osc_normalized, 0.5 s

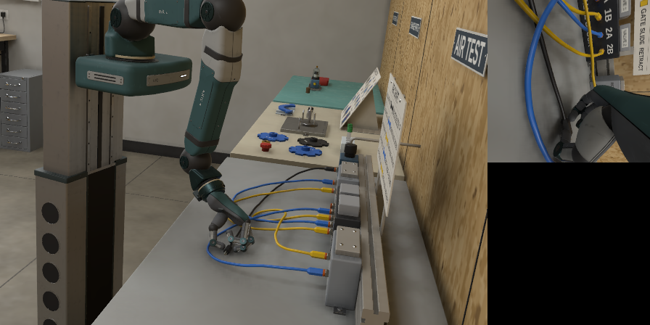R 463 -163 2, 17 -56 -81, 95 31 -1, 9, tips 17 30 106, 18 64 107, 6 44 74. Base. Camera 978 -1271 582, -39 88 -28, 90 43 9

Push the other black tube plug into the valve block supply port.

[-0.003, -0.001, -0.030, 0.000, 0.000, 0.000, 0.86, 0.004, -0.003, 0.012, 0.001, -0.004, 0.018, 0.002, 0.000, 0.012, 0.000, 0.000, 0.000]
